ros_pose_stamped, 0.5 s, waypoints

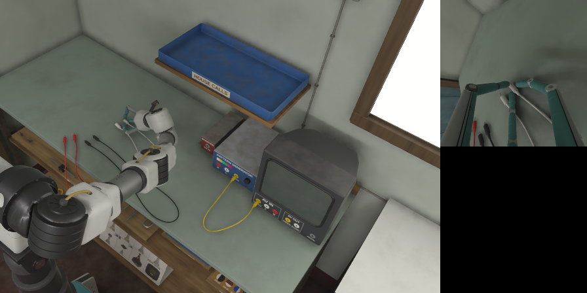R 674 274 12, 13 77 -63, -11 -62 -78, 18, tips 0 -17 200, 13 4 198, -15 4 198. Base. Camera -183 -690 1283, 58 34 -74, 57 -81 8
pose: {position: {x: 0.6740, y: 0.2744, z: 0.0122}, orientation: {x: -0.898, y: 0.076, z: -0.036, w: 0.431}}
gripper: {position: 0.0182}
thumb: {thumb_x: 0.0000, thumb_y: -0.0174, thumb_z: 0.1997}
index: {index_x: 0.0132, index_y: 0.0044, index_z: 0.1982}
middle: {middle_x: -0.0147, middle_y: 0.0043, middle_z: 0.1983}
base: {forward: 0.0000, left: 0.0000, turn_left: 0.000}

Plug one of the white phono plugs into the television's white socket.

pose: {position: {x: 0.6730, y: 0.2743, z: 0.0081}, orientation: {x: -0.899, y: 0.076, z: -0.036, w: 0.430}}
gripper: {position: 0.0000}
thumb: {thumb_x: 0.0000, thumb_y: -0.0088, thumb_z: 0.1975}
index: {index_x: 0.0037, index_y: 0.0017, index_z: 0.1966}
middle: {middle_x: -0.0056, middle_y: 0.0033, middle_z: 0.1972}
base: {forward: 0.0000, left: 0.0002, turn_left: 0.000}
